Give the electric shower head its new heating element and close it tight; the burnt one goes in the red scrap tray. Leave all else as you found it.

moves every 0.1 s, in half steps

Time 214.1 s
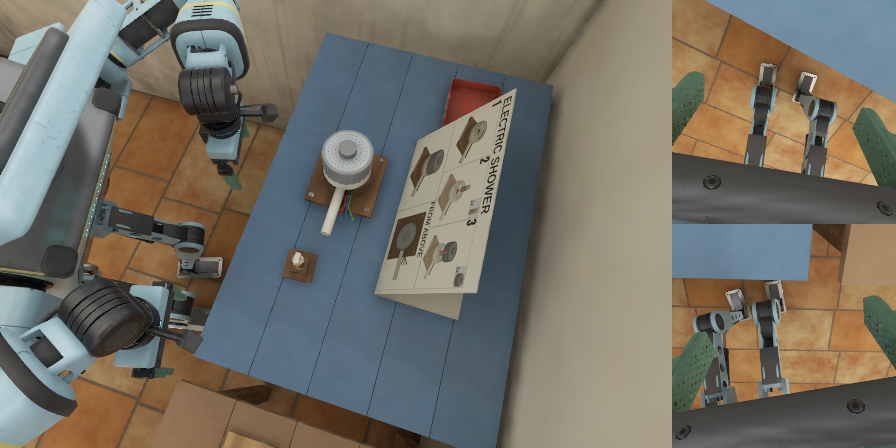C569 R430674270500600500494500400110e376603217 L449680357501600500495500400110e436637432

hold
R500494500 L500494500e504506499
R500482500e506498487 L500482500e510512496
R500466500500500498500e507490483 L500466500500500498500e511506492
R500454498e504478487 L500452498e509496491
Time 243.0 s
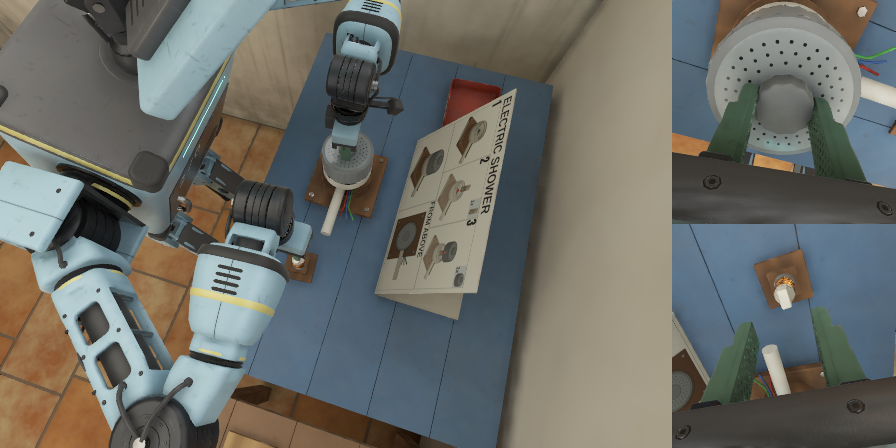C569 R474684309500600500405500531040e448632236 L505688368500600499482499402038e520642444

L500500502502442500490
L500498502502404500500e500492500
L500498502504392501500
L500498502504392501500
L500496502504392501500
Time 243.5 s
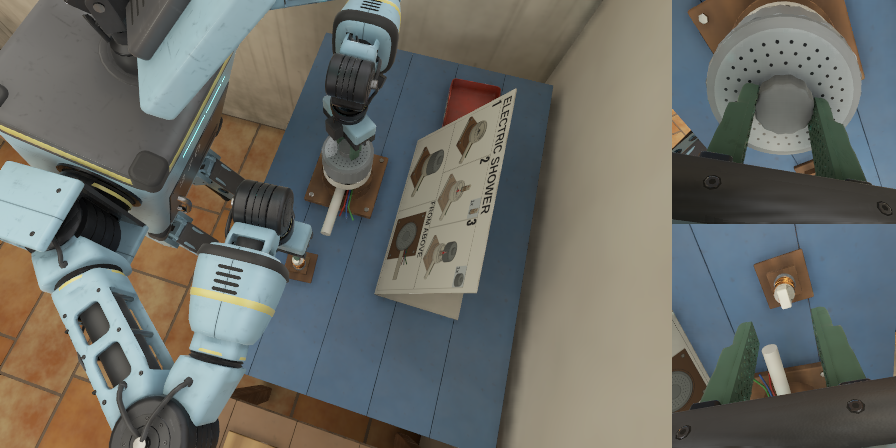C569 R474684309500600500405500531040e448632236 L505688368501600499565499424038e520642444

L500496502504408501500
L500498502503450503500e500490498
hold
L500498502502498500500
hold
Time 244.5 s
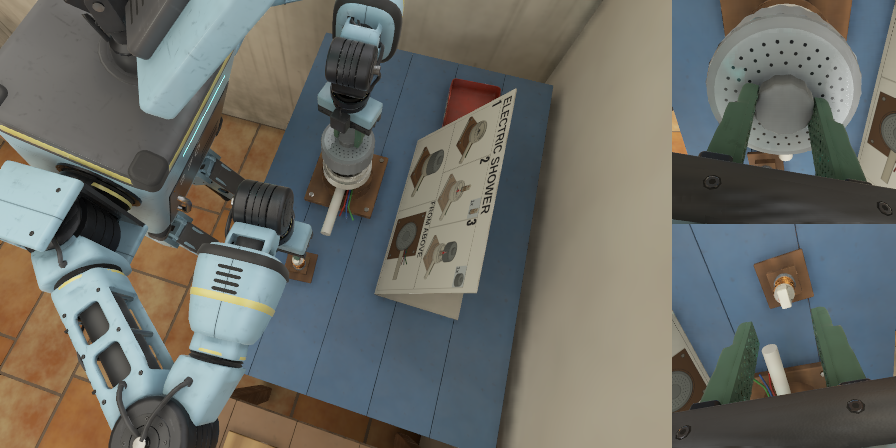C569 R474684309500600500405500531040e448632236 L505679369500600501586500449038e520636444

L513448548500532500500e481454555
L521480585500554500500e468488587
L525500604500562502500e457516605
L526506609500564502500e447522607
L525510606500566500500e440524601
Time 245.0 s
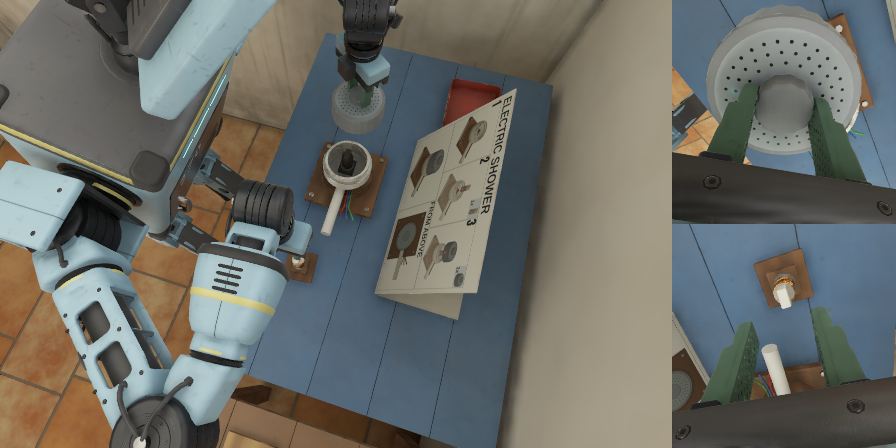C569 R474684309500600500405500531040e448632236 L511673394500600500549500413038e510633467

L525508604500566498500e431516595
L525510604500566500500
L527508605500566500500
L525514606502566500500
L524516602500564500500
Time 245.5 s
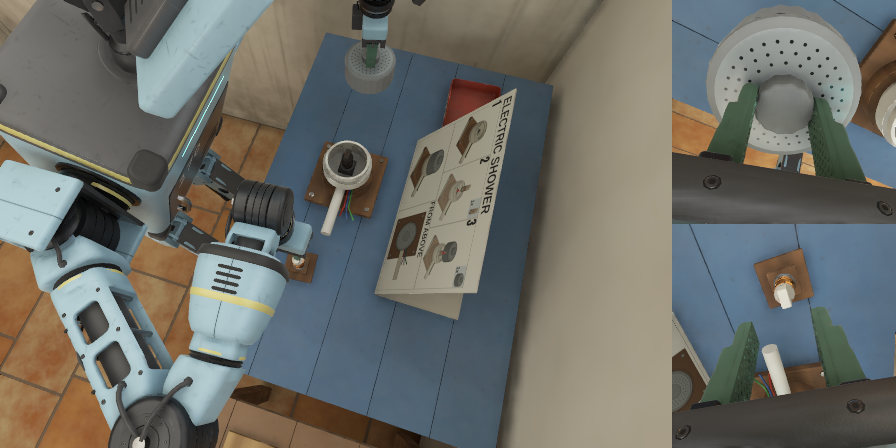C569 R474684309500600500405500531040e448632236 L518676422500600500489500401038e490637490

L522540591500558500500
L519564576500548498500
L512586548502532499500
L505598524500516500500
L500602508500506500500
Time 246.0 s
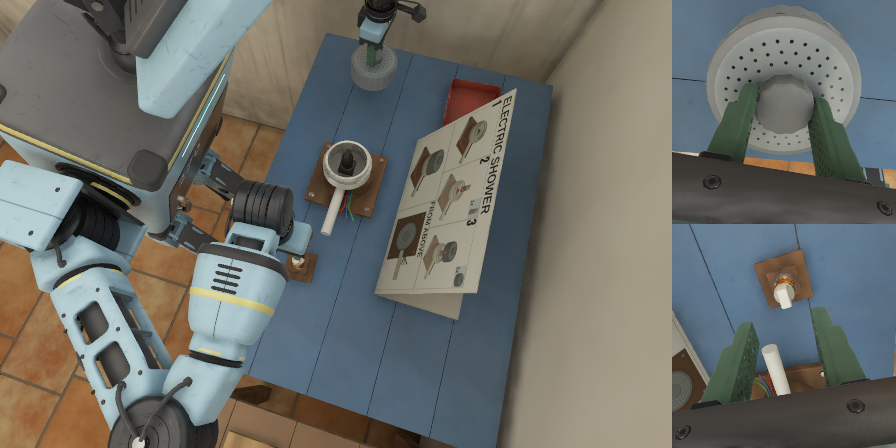C569 R474684309500600500405500531040e448632236 L522698437499600501459500409038e476640499

L500594502
L498574500
L498552500500500500527
L500526500
L500508500
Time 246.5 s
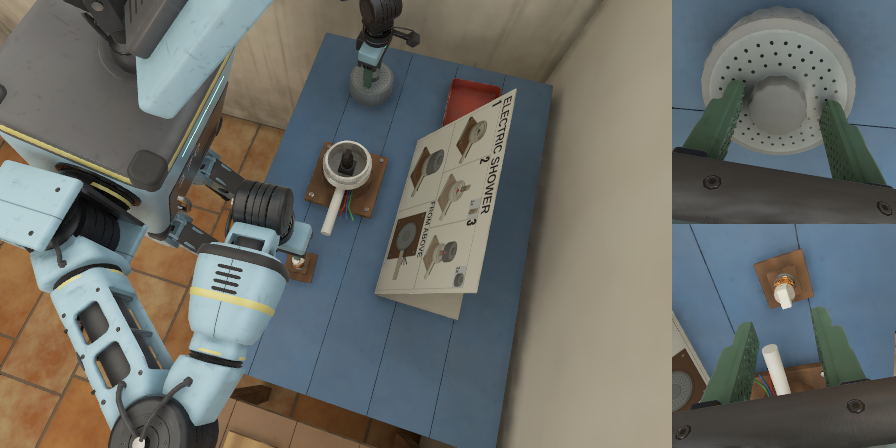C569 R474684309500600500405500531040e448632236 L522712437500600501458501409063e477643498

hold
hold
hold
L500472498
L500440498
L499416496498502500500
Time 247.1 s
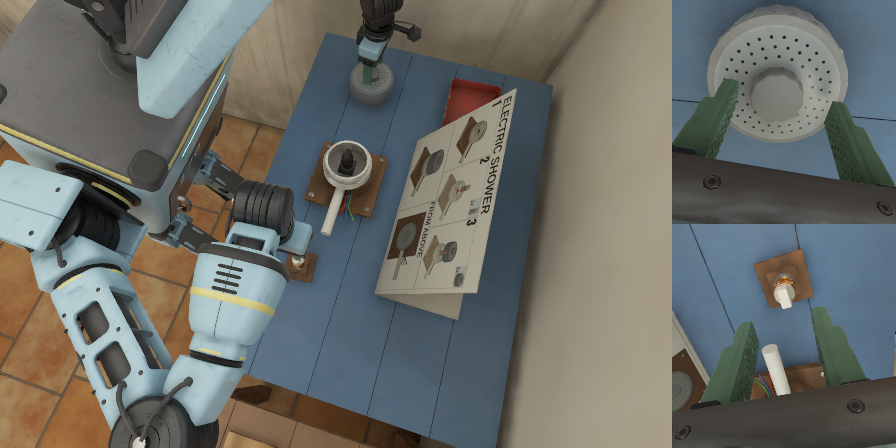C569 R474684309500600500405500531040e448632236 L522706437500600501459501409065e476642498

L499402487498508500497
L495402468500520500500
L488412446500534500495
L483434422500548500500e564494463
L479456405500558500495e577490452
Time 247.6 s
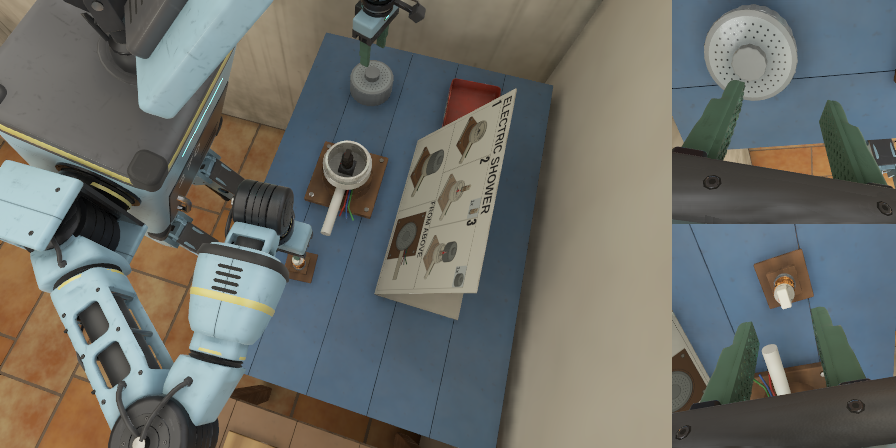C569 R474684309500600500405500531040e448632236 L519682426501600500437500422057e484640494

L477478396500566502500e584494439
L473492393500568502494e587504424
L473498393500568500500e583504417
L474498391498568500495e579504407
L476496392498568500500e571502404
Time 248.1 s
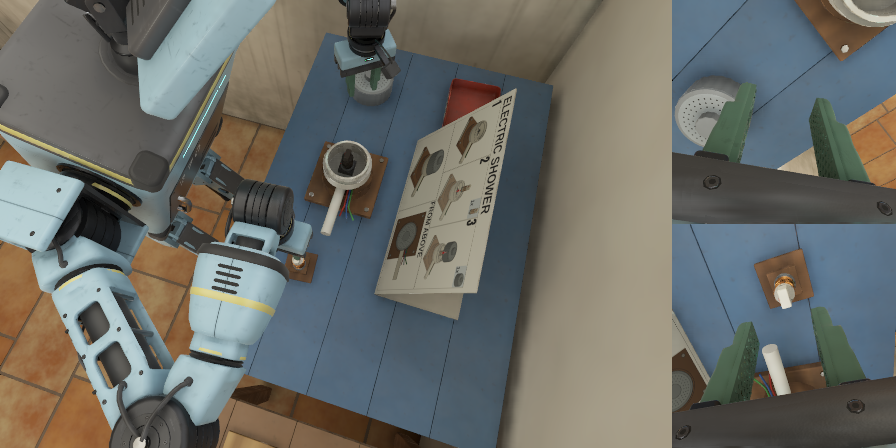C569 R474684309500600500405500531040e448632236 L513679400501600500405501469041e507639473

L475500396500568502496e563500396
L476502398500564500500
L478512409498556500500
L485526439498538500500
L492536472498518500500
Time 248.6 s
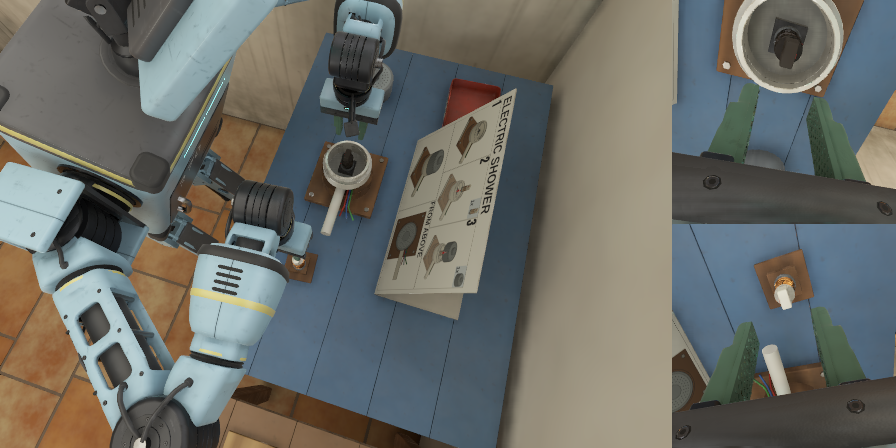C569 R474684309500600500405500531040e448632236 L506681373500600500404500526037e519641447

L497526493498506500500
hold
L500500500500500500500
hold
L500502498
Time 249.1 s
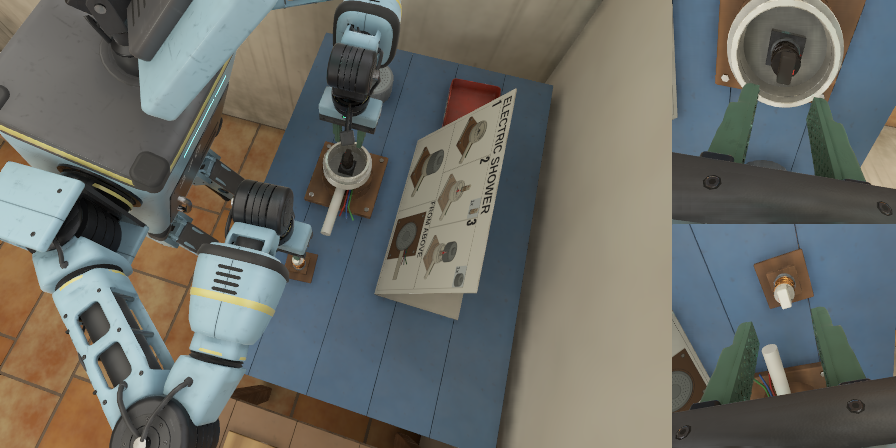C569 R474684309500600500405500531040e448632236 L505685371501600500405501531037e519643446

L499516494
L497530487500500502500
L497536485
L499536487500502500500
L499534494
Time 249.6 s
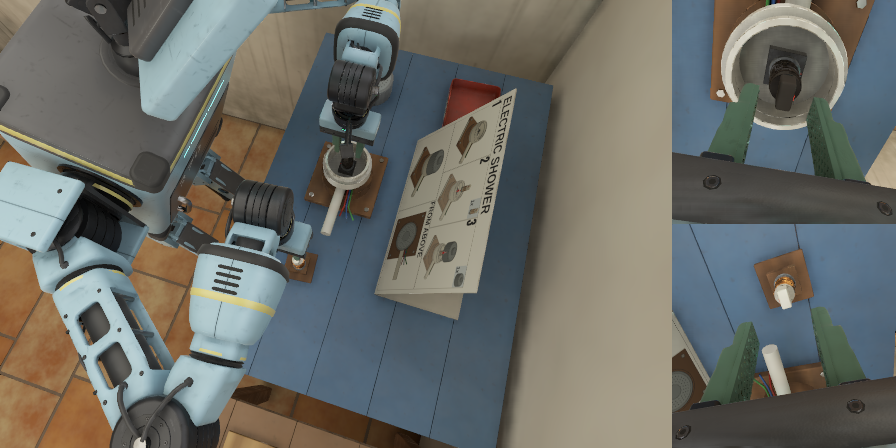C569 R474684309500600500405500531040e448632236 L505692368500600500405500532037e520647444

L498528500
L498516500
hold
L500500500
L500500500500500500463
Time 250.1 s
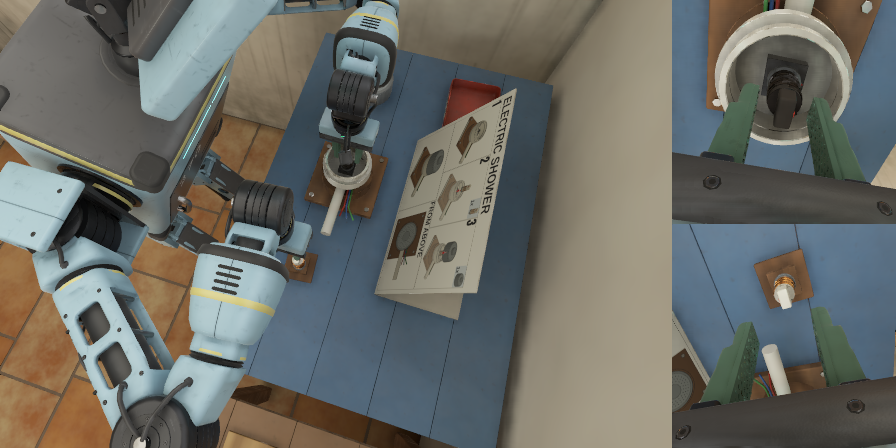C569 R474684309500600500405500531040e448632236 L505696368500600500405500532037e520650444

hold
L500500500
hold
hold
hold
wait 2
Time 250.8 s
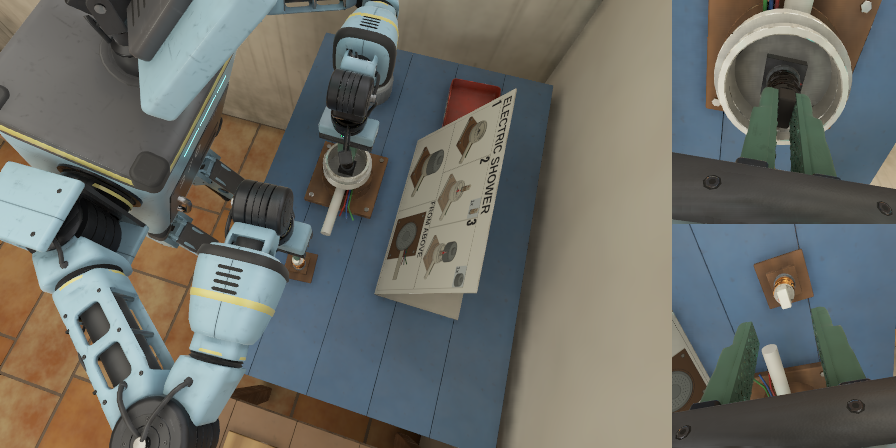C569 R474684309500600500405500531040e448632236 L505696368500600500405500532011e520650444

R503508503500522500500 L502486500
R505516503500544500503 L502470500502500500500
R507522504500554500500 L502446500e503464495
R507524504502558500500 L503434503502502500500e503456497
R507524506502560500500 L521434523507518497500e499452512
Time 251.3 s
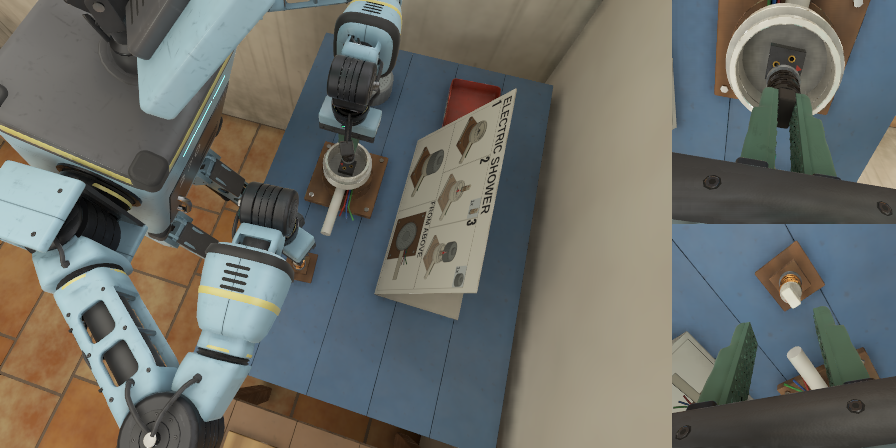C569 R475689309500600500423500564043e450634237 L505686368500600501405500532011e520643443

R507524506500562500503 L544446551515534495500e493442531
R509522506500560498500 L563472574521548490500e484440543
R507522506500560498500 L573498585522556485500e478458552
R507522504500560500500 L577512585523558481500e476484560
R507522504500560500503 L581514584521560478500e473502566
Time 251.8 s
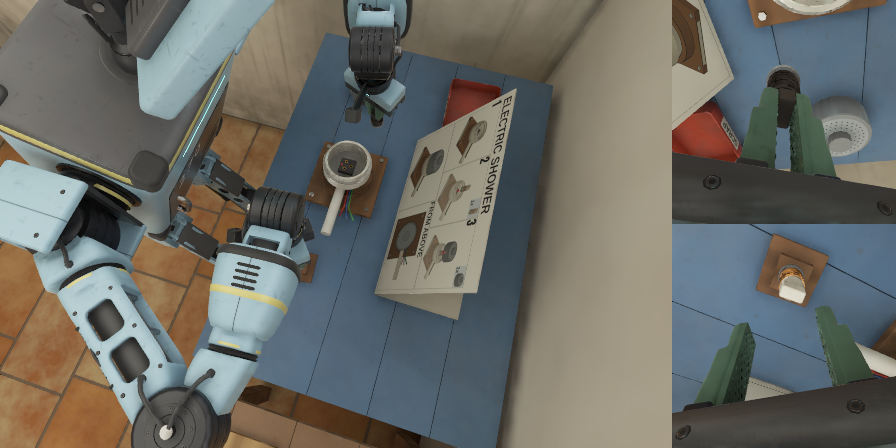C569 R477695311500600500471500596046e452637239 L522680387515598516428500570011e516632456

R507524506500560500500 L585516577518562475500e467512570
R507522506502560500500 L588520572514560475500e461514571
R507518504500552498500 L591524566513560472500e455518572
R505516503500542500500 L593528558509560471500e448522572
R503508503500522500500 L595530549505560470500e442522573
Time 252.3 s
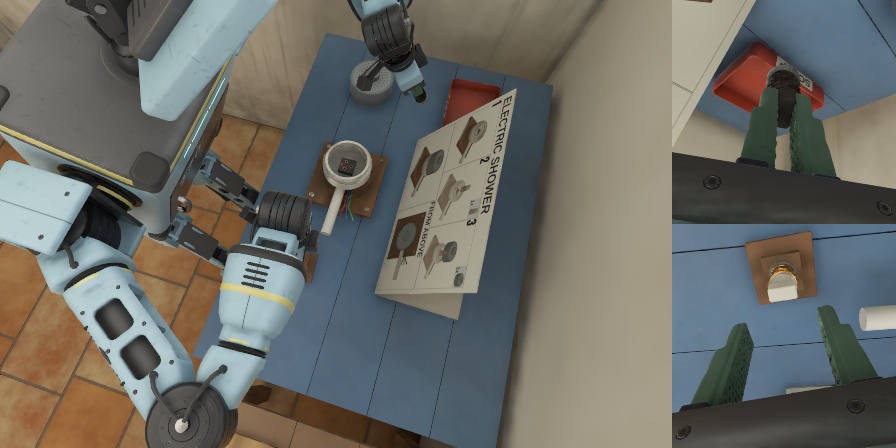C569 R479701312500600500521500598049e453640240 L546685406545588512476499597011e505636475

R500504500500508500500 L597536543501558469500
L598540537498558471500
L595542534496556472500
L591538531492554472500
L584534528492550473500
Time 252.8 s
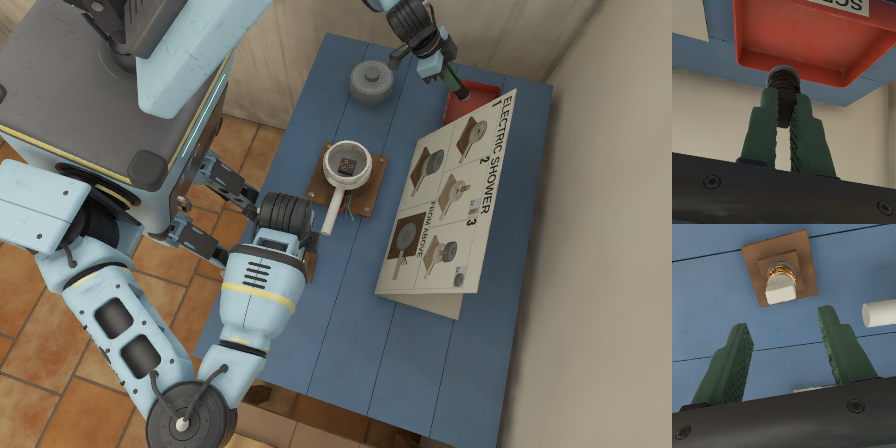C569 R479701312500600500525500597049e453640240 L573696416565574481529500596011e492642488

L565526521492540480500
L546518515493530486500
L525510508494516492500
hold
hold
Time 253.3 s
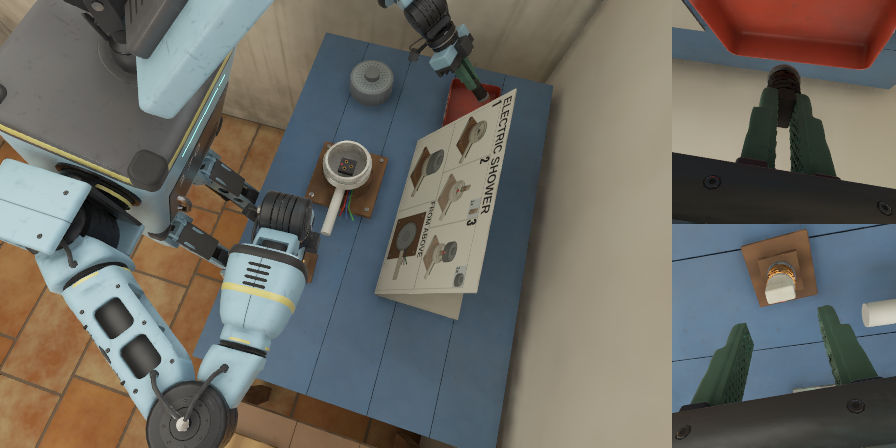C569 R479701312500600500524500597049e453640240 L583700419566565462550500587011e491644489

L500498500500500498500
hold
hold
L499520496
L497540495
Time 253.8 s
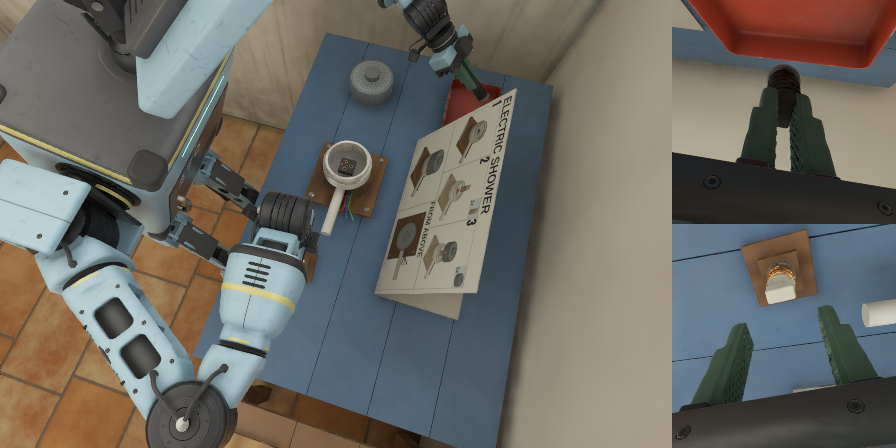C569 R479701312500600500524500597049e453640240 L583701419566565462550500587011e491644489

L497548495
L497544495498502500500
L499540498
L498532500500500502529
L498518500
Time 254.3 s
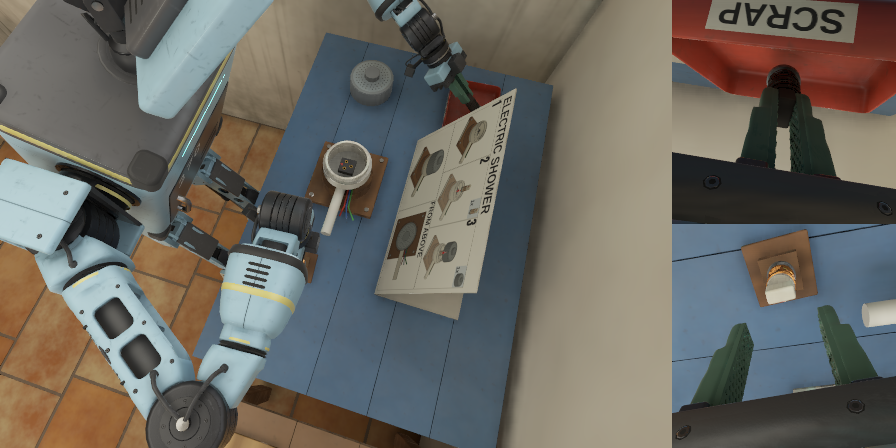C569 R479701312500600500524500597049e453640240 L583713418566565461550501587016e493648487

L500506500500500500500
hold
hold
hold
hold
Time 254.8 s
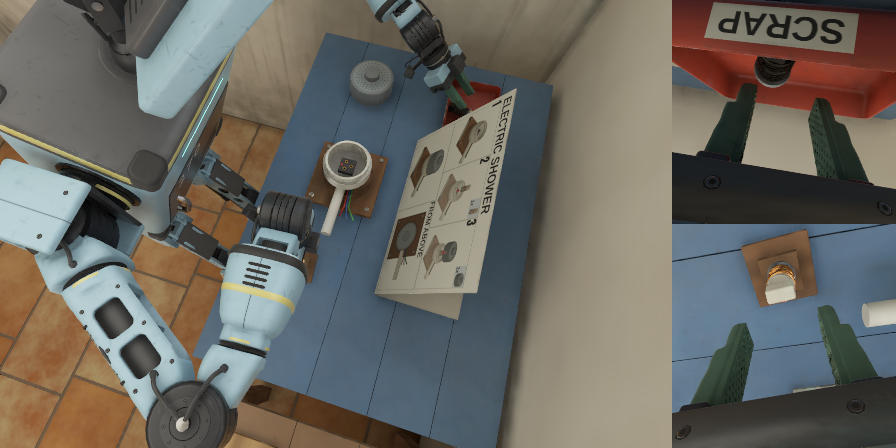C569 R479701312500600500524500597049e453640240 L583714418566565461550501587040e493648487

hold
R493516503500498500500
R487532503
R487538503
R489536502
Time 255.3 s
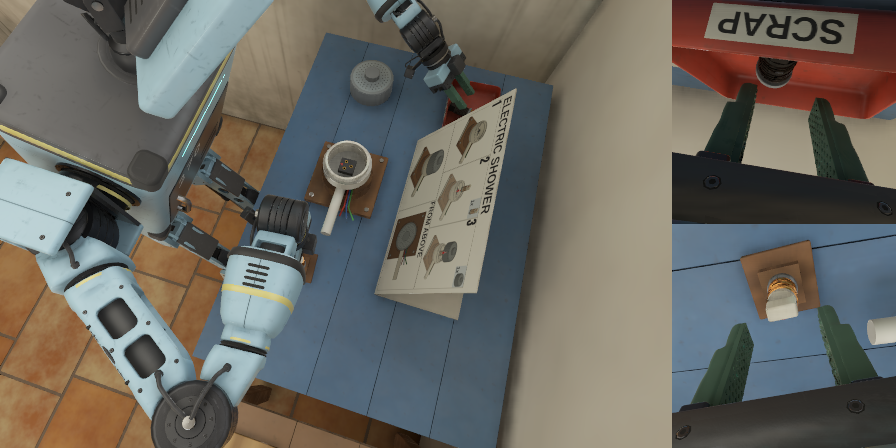C569 R477707312500600500524500597049e453644240 L583714418566565461550501587040e493648487

R494532501
R498528501
R500516500
hold
hold
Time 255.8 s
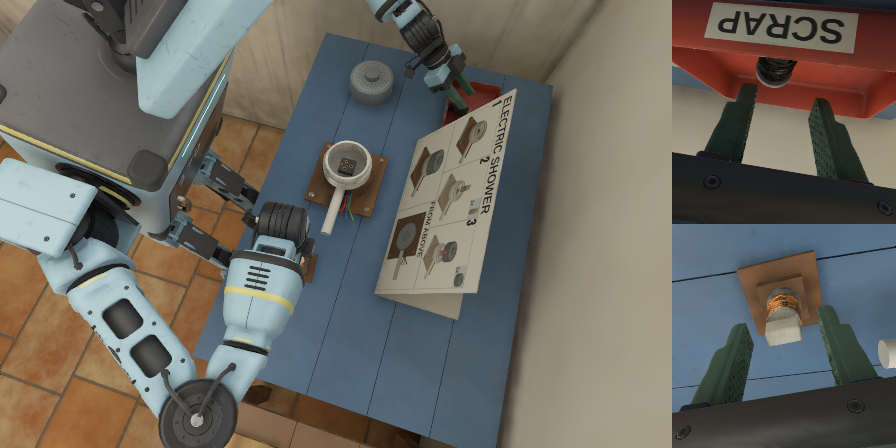C569 R476712313500600500524500597049e453647240 L583714418566565461550501587040e493648487

R500500500500498500460
R500500500500498500460
R500500500500500500460
R500500500500500500467
hold
hold
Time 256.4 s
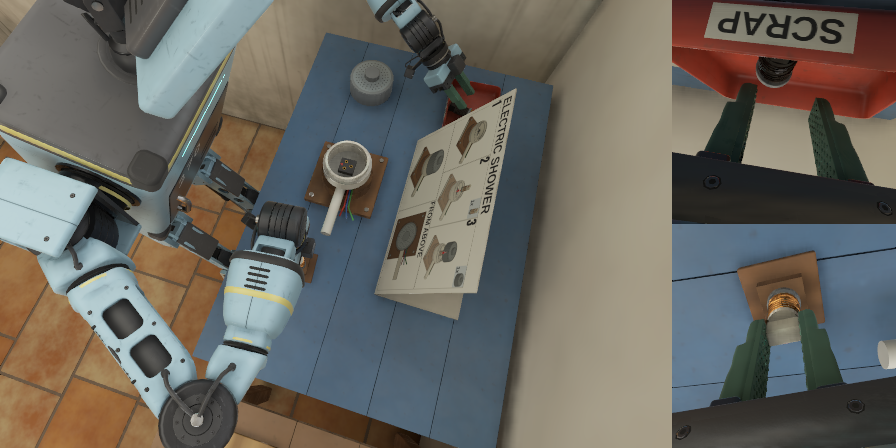C569 R476712313500600500523500597023e453647240 L583714418566565461550501587040e493648487

hold
hold
R500480500 L491472504
R500456500 L481444512502494500503
R498430500 L464432521504470507500
R498410500e499444494 L449442527507444516500
